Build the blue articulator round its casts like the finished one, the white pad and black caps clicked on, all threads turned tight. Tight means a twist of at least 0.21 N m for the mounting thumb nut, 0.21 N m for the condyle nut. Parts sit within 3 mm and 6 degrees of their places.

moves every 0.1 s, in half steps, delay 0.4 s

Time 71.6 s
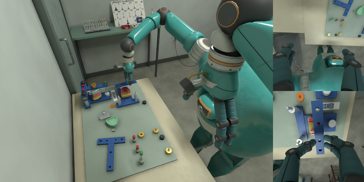C541 R488647436500600499469501595019t500485645i512521646m488521646e539569490 L540575313500600500472500596126t500575645i512426647m488426647e570552255

hold
hold
hold
R500504497500502503500
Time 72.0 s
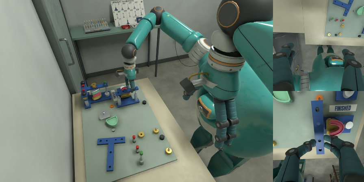C541 R491648421501600499468501595019t500485645i512521646m488521646e529566482 L540575313500600500472500596126t500575645i512426647m488426647e570553255

R501512494499504506500
R501518494
R502522499
R500522500
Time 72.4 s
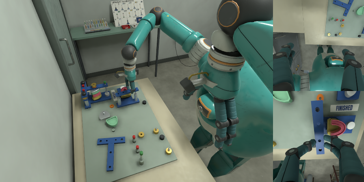C541 R491649421500600499469501595019t500485645i512521646m488521646e529566482 L540575313500600500472500596126t500575645i512426647m488426647e570553255

R500520500
R500512500
hold
hold
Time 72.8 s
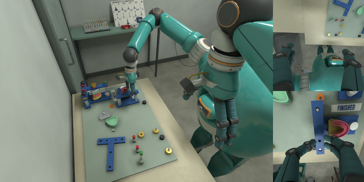C541 R491653421498600499470501595019t500485645i512521646m488521646e528567481 L540575313500600500472500596126t500575645i512426647m488426647e570553255

R500500500t500510496i500492497m500491497
Rt500503499i500497499m500497499
Rt500499500i500501500m500501500
Rt500498500i500502500m500502500
Rt500497500i500503500m500503500
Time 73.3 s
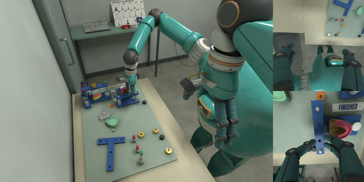C541 R491655421498600499470501595019t500485645i512521646m488521646e527568481 L540575313500600500472500596126t500575645i512426647m488426647e570553255

Rt500497500i500503500m500503500
hold
Rt500495500i500499500m500500501
Rt500495500i500499500m500498500
R500498500m500498500
R500492500m500499500
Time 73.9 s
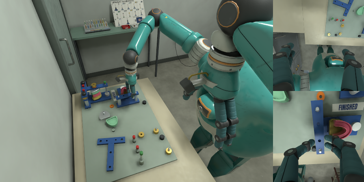C541 R491655421498600499470501595026t500481645i512524646m488525646e527568481 L540575313500600500472500596126t500575645i512426647m488426647e570553255

R502474499500498500500
R505456494500492500500
R519456472503466500500
R533470447503436500500
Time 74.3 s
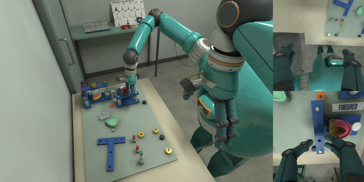C541 R491655421498600499470501595030t500476645i512524646m488524646e527568481 L540575313500600500472500596126t500575645i512426647m488426647e570553255

R540496429502418499500e466484460
R544514424502410499500e457486447
R547522422502406499500
R549524421502404499500
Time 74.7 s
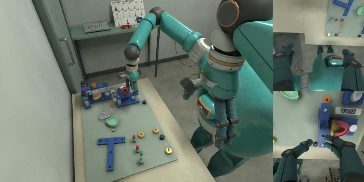C541 R494647416498600499454500589031t500476645i512524646m488524647e528566481 L540575313500600500472500596126t500575645i512426647m488426647e570553255

R547526422502406499500
R549524421502406499500e452502419
R549524421500404497500e457500413
R548524419499404498500
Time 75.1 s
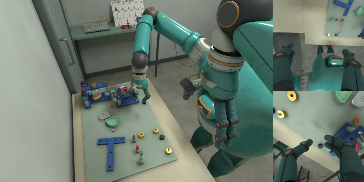C541 R504649400499600499409499540031t500476645i512524646m488524647e520564471 L540575313500600500472500596126t500575645i512426647m488426647e570552255

R547522422499406498500
R546524427499412498500
R534526444499434498500
R522528465500458500500
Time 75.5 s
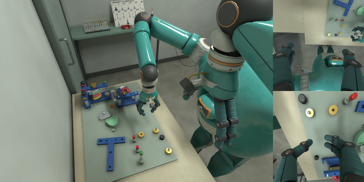C541 R514654384500600500404500471031t500476645i512524646m488524647e509564453 L540575313500600500472500596126t500575645i512426647m488426647e570553255

R511518485500480500500
R502506496
hold
hold
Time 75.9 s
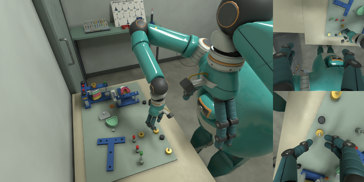C541 R522660370501600500435501424031t500476645i512524646m488524647e503568435 L540575313500600500472500596126t500575645i512426647m488426647e571552255

hold
R500518500t500499500i500501500m500501500
R500536500e493518490
R499544498e492522486
